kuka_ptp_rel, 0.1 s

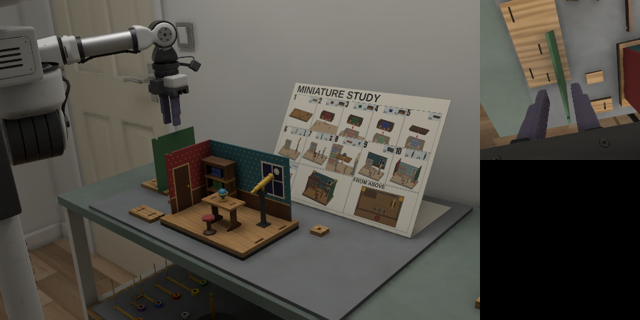R joints -76 101 84 100 78 94 -25, 697 215 203, 0 0 -100, 1 -100 0, 29. Torso joints 663. Base. Camera -101 -873 543, 65 68 -33, 71 -71 -7

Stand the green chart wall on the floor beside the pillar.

PTP_REL {A1 -0.04, A2 -0.35, A3 0.41, A4 0.21, A5 0.41, A6 -0.37, A7 -0.07}
